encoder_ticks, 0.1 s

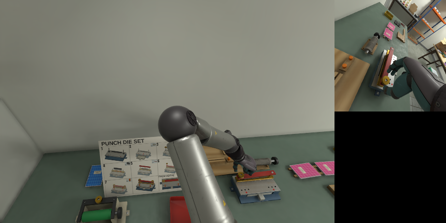R joints -18 54 -53 108 9 26 74, 440 -268 133, 0 0 -100, -15 -99 0, 38, tips 15 21 124, 24 73 125, 6 73 125, -10 40 63, -22 39 56. Torso joints 767. Base. Camera 29 145 846, 79 -8 -61, -10 -100 0
1842,2662,1448,3278,2145,2341,2890,38,15,21,124,24,73,125,6,73,125,-10,40,63,-22,39,56,767,0,0,2048

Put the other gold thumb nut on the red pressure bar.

1848,2620,1482,3259,2100,2288,2798,38,15,20,124,24,73,125,7,74,125,-10,40,65,-21,39,58,767,0,0,2048
